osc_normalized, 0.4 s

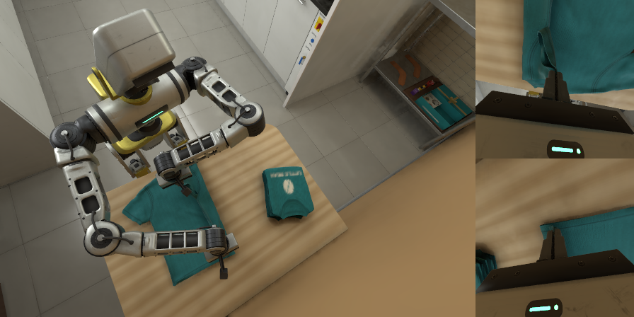R 578 -75 850, 24 7 -97, -29 -95 -14, 2. L 271 -41 894, 2 11 -99, -28 -95 -11, 2. Base. Camera 555 -146 1768, -22 36 -91, 67 73 12

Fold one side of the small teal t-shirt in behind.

[-0.019, -0.061, -0.058, 0.021, -0.009, 0.000, 0.95, -0.043, -0.152, -0.144, 0.015, -0.010, 0.000, 0.93, 0.000, 0.000, 0.000]
